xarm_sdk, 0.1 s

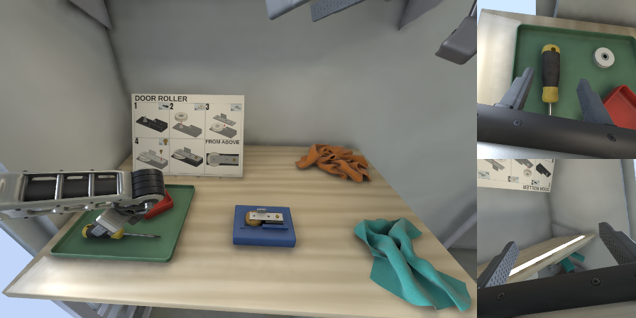R 403 -139 490, 69 63 -35, -67 74 0, 110. L 490 256 71, 28 68 -68, 93 -38 0, 60. Base. Head -9 34. Camera 127 -15 471, 81 -13 -57, -16 -99 0
right.set_servo_cartesian([403.0, -138.7, 489.9, 179.9, 69.6, -137.9])
right.set_gripper_position(850)
left.set_servo_cartesian([489.7, 255.7, 71.1, 179.7, -46.9, 67.9])
left.set_gripper_position(460)
base.move(0.0, 0.0, 0.0)
head.move(-9.4, 34.4)

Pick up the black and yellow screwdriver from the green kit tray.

right.set_servo_cartesian([403.1, -138.6, 490.1, 179.8, 69.6, -137.9])
left.set_servo_cartesian([488.6, 255.3, 50.6, 179.8, -47.0, 74.6])
left.set_gripper_position(390)
head.move(-9.2, 34.4)
